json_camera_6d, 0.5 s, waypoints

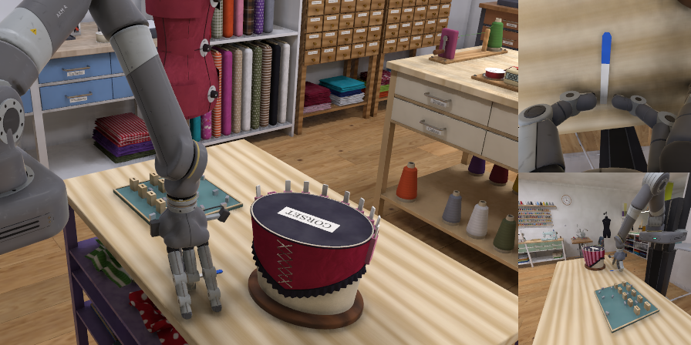R -161 226 1245, -4 91 42, 40 40 -83, 21, tips 0 -23 158, 30 125 157, 0 21 160, -30 125 157. Base. Camera 1520, 4 -91 -42
{"arm": {"position": [-0.161, 0.226, 1.245], "rotation": [0.918, -0.135, 0.373, 0.395, 0.403, -0.825], "gripper": 0.021, "thumb": [0.000, -0.023, 0.158], "index": [0.030, 0.125, 0.157], "middle": [0.000, 0.021, 0.160], "ring": [-0.030, 0.125, 0.157]}, "base": [0.000, 0.000, 0.000]}

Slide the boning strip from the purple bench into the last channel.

{"arm": {"position": [-0.161, 0.228, 1.246], "rotation": [0.917, -0.137, 0.374, 0.396, 0.404, -0.825], "gripper": 0.012, "thumb": [0.000, -0.018, 0.158], "index": [0.030, 0.125, 0.157], "middle": [0.000, 0.017, 0.160], "ring": [-0.030, 0.125, 0.157]}, "base": [0.000, 0.000, 0.000]}
